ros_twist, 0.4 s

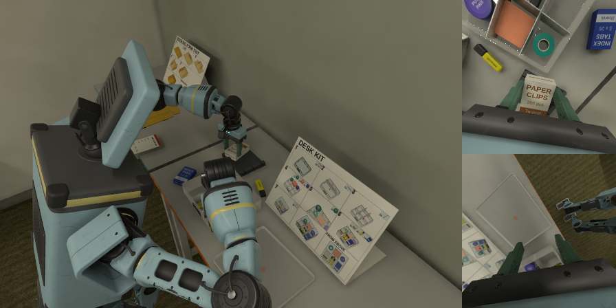R 327 -262 235, -1 0 -100, -94 35 1, 63. L 586 124 129, -4 1 -100, -30 95 2, 58. Base. Camera 65 -810 1012, 37 67 -65, 85 -52 -6

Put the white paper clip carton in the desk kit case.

right_twist: {linear: {x: 0.000, y: 0.000, z: 0.000}, angular: {x: 0.00, y: 0.00, z: 0.00}}
right_gripper: {position: 0.063}
left_twist: {linear: {x: -0.036, y: -0.007, z: -0.004}, angular: {x: 0.00, y: 0.03, z: -0.73}}
left_gripper: {position: 0.049}
cmd_vel: {linear: {x: 0.000, y: 0.000}, angular: {z: 0.000}}
